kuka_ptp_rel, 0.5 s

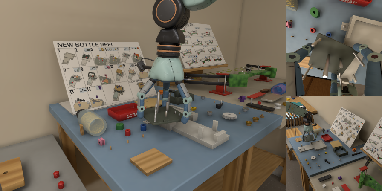R joints -1 40 76 1 54 131, 603 16 68, 6 1 -100, -65 -76 -5, 113, tips 0 -66 147, 55 31 147, -56 32 147. Torso joints 283. Base. Camera 412 456 243, 48 -84 -26, -87 -50 -1

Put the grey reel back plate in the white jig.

PTP_REL {A1 8.96, A2 3.03, A3 -4.85, A4 3.19, A5 -0.35, A6 -21.22}
GRIP(98.4)
SET_middle({middle_x 0.0, middle_y 1.2, middle_z 0.0})
